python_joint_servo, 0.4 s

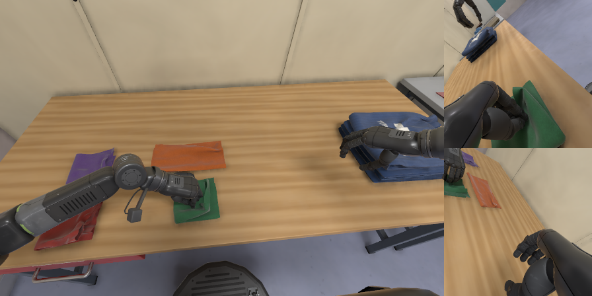R joints 87 105 -93 117 118 -43 -43, 349 -400 972, 14 12 -98, 75 64 18, 41, tips 14 19 124, 21 75 125, 4 75 126, -13 76 122, -28 78 109. L joints 45 46 -67 114 81 -53 -37, 335 59 822, 0 -12 -99, 0 99 -12, 0, tips 14 -45 123, 23 -49 125, 4 -49 125, -13 -47 122, -28 -49 109. Torso joints 303. Base. Head -6 49. Camera 84 -9 1389, 63 -7 -77, -10 -99 0
right.servo_j([1.515, 1.824, -1.625, 2.042, 2.057, -0.743, -0.751])
right.gripper.move(0.041)
right.move_thumb(0.014, 0.019, 0.124)
right.move_index(0.021, 0.075, 0.125)
right.move_middle(0.004, 0.075, 0.126)
right.move_ring(-0.013, 0.076, 0.122)
right.move_little(-0.028, 0.078, 0.109)
left.servo_j([0.784, 0.794, -1.165, 1.985, 1.413, -0.933, -0.644])
left.gripper.move(0.000)
left.move_thumb(0.014, -0.045, 0.123)
left.move_index(0.023, -0.049, 0.125)
left.move_middle(0.004, -0.049, 0.125)
left.move_ring(-0.013, -0.047, 0.122)
left.move_little(-0.028, -0.049, 0.109)
torso.move(0.303)
base.move(0.000, 0.000, 0.000)
head.move(-0.100, 0.849)

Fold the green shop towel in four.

right.move_thumb(0.015, 0.019, 0.124)
right.move_index(0.021, 0.074, 0.125)
right.move_ring(-0.013, 0.075, 0.122)
right.move_little(-0.028, 0.077, 0.109)
left.servo_j([0.779, 0.793, -1.168, 1.981, 1.411, -0.929, -0.649])
left.move_thumb(0.018, -0.067, 0.115)
left.move_index(0.020, -0.036, 0.120)
left.move_middle(0.005, -0.044, 0.122)
